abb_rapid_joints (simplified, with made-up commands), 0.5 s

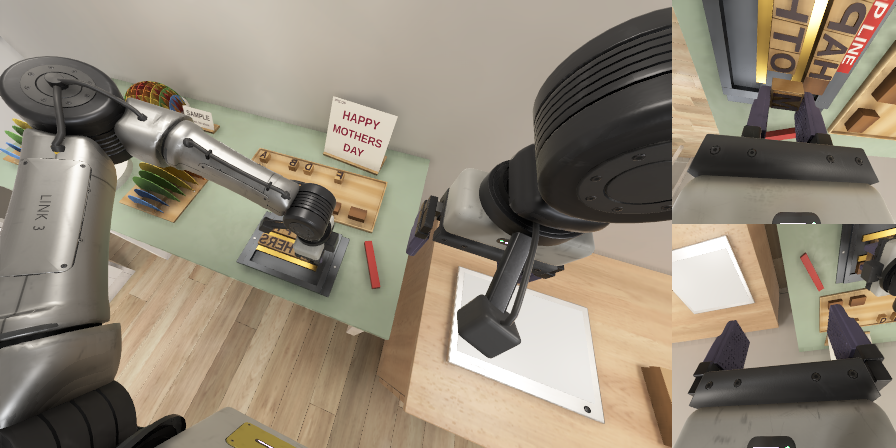R joints 117 31 -85 120 120 -95 91, 360 -80 319, 0 0 -100, 0 100 0, 94. L joints 107 36 -119 128 89 -67 0, 389 134 68, 0 0 -100, 100 2 0, 31. Torso joints 296. Camera 220 23 566, 44 17 -88, 36 -93 0
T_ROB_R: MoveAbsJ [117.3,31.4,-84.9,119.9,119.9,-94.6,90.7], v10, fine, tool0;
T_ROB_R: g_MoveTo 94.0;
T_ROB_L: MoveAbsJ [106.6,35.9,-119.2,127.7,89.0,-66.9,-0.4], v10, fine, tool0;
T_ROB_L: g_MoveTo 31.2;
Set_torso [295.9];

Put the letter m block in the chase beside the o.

T_ROB_L: MoveAbsJ [105.2,34.6,-119.4,128.2,87.5,-66.2,1.8], v30, fine, tool0;
T_ROB_L: g_MoveTo 25.3;
